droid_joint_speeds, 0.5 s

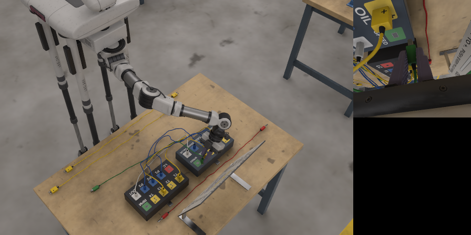R joints 16 98 -109 56 -99 98 -53, 900 -5 120, 1 -54 -84, 100 0 1, 15. Torso joints 672. Base. Camera 1511 -815 1649, -45 45 -77, 70 71 1

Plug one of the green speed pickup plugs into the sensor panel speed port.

[0.12, 0.03, 0.01, 0.28, 0.02, 0.01, 0.16, 1.00, 0.000, 0.000, 0.000, 0.000]
